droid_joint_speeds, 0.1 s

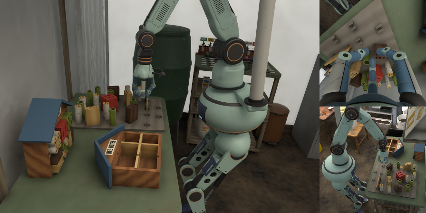R joints -9 18 127 -2 28 -16, 361 58 138, 0 0 -100, 89 45 0, 22, tips 0 -19 147, 16 9 146, -16 9 147. Torso joints 286. Base. Camera 407 1110 581, -11 -90 -43, -99 9 7

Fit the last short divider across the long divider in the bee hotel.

[0.61, -0.11, 0.17, 0.04, -0.06, 0.19, 0.85, 0.000, 0.000, 0.000, 0.000, 0.000, 0.000, 0.000, 0.000, 0.000, 0.000, 0.000, 0.000, 0.00]
